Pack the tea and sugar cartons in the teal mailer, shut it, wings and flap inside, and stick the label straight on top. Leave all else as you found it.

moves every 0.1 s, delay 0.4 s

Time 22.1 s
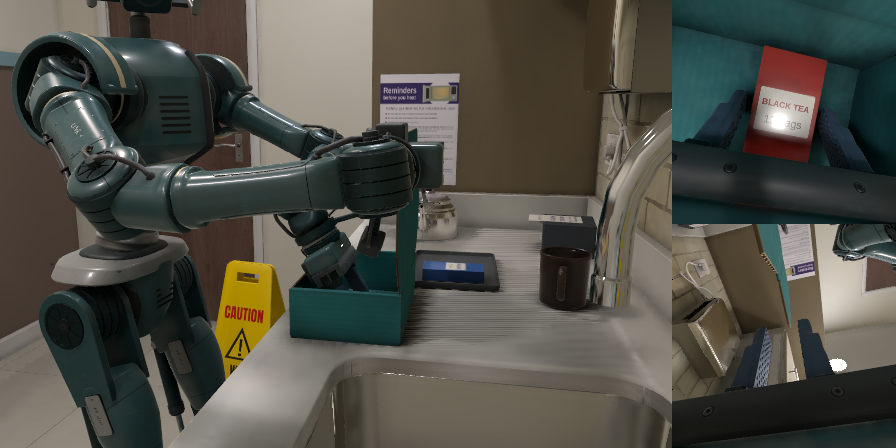C512 R521519441522500598402500522028e439525413 L511582467551585489478500402071e495526546

L500484500
L500471500
L500462501
L500459505
L501463513500500501511
L505474528500500502500
L507487541500500503500
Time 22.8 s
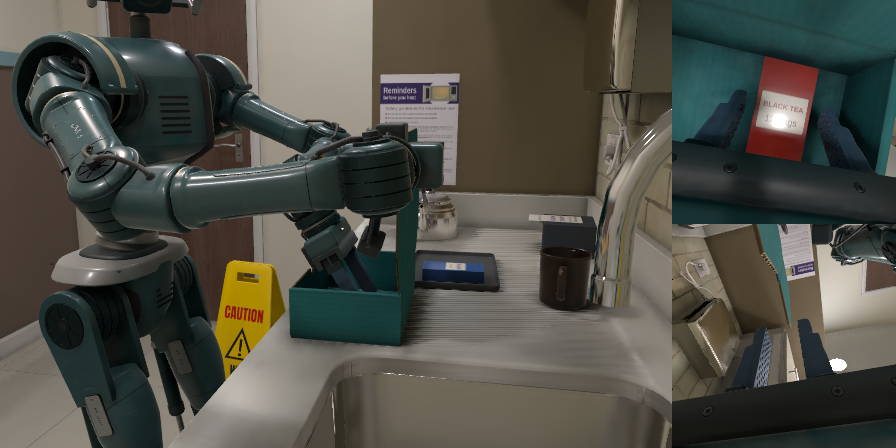C512 R521519441522500598402500522028e439525413 L511571467551585489478500402071e497521547

L510495551501500503500
L510499556501500504500
L510501558501500504500
L509502558502501504500
L510502558502501504500
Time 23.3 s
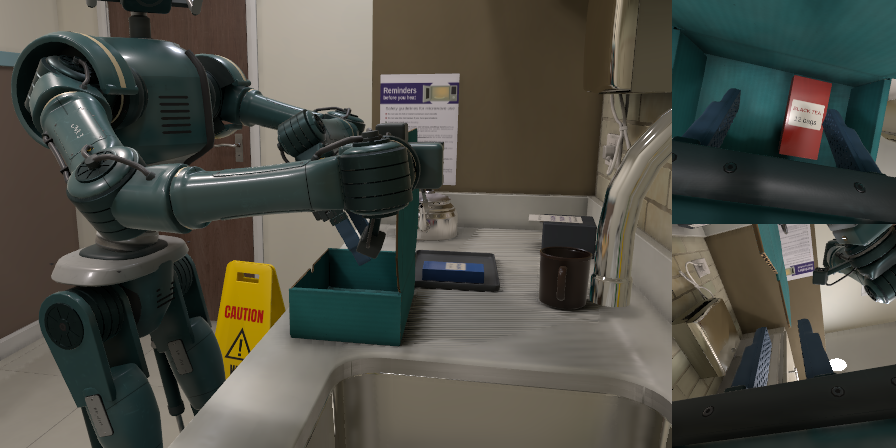C512 R521519441522500598402500522028e439525413 L514559483548587489477500403082e505516562

L510502559501500504500
L510502559501500504500
L511502558502500504500
L516500551502500504500
L523500543501500505500
